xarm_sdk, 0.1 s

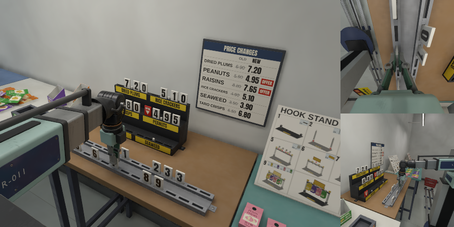R 192 -567 56, 0 0 -100, -1 -100 0, 5. Base. Camera -296 -53 612, 41 -78 -46, -87 -49 5
arm.set_servo_cartesian([192.3, -566.8, 55.5, -180.0, 0.0, -0.4])
arm.set_gripper_position(42)
base.move(0.0, 0.0, 0.0)

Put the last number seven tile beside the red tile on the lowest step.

arm.set_servo_cartesian([192.3, -566.8, 67.5, -180.0, -0.1, -0.4])
arm.set_gripper_position(0)
base.move(-0.1, 0.0, 0.0)
